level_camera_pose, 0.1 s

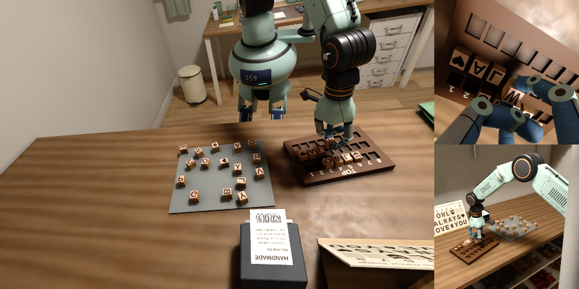R 231 470 455, 0 100 -2, 99 0 11, 29, tips 0 28 102, 17 9 147, -18 10 147. Camera 1356, -12 68 72, 98 17 0
R558618364500600498599500511029t500500500i500500500m500500500

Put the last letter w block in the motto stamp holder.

R558620364502600498599499511015t500500499i488499495m512499495
